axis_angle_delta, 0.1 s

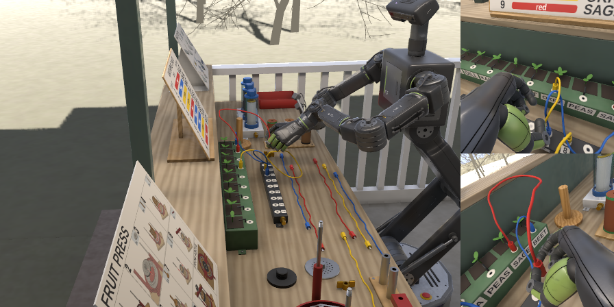R 574 -53 123, 75 30 -58, 38 -92 1, 2, tips 18 34 106, 18 58 107, 6 45 62, -10 43 56, -22 42 51. L 570 83 160, 39 -41 -82, -77 -63 -5, 12, tips 17 -28 106, 17 -66 108, 7 -44 74, -10 -40 67, -21 -39 60. Base. Camera 814 1810 886, -4 -92 -40, -100 5 -2

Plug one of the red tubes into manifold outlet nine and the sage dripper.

right position: 1.6 2.4 -2.9; rotation: 0.27 -0.51 -0.82 3.3; gripper: 0.0; thumb: 0.1 1.4 -0.7; index: 0.3 -1.3 -0.8; middle: 0.0 0.0 0.0; ring: 0.0 0.0 0.0; little: 0.0 0.0 0.0
left position: -2.8 4.7 -0.4; rotation: 0.42 0.71 -0.57 4.4; gripper: 1.2; thumb: 0.0 0.0 0.0; index: 0.0 0.0 0.0; middle: 0.0 0.0 0.0; ring: 0.0 0.0 0.0; little: 0.0 0.0 0.0
base: 0.0 0.0 0.0
